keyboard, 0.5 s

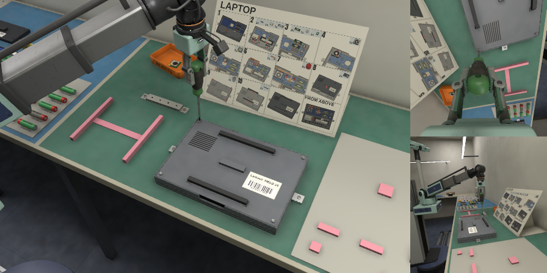R -59 615 772, 0 100 0, -67 0 -74, 31. Base. Camera 820, -4 74 67, 100 6 0

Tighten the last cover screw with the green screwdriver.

> d1 f6 e11 x9
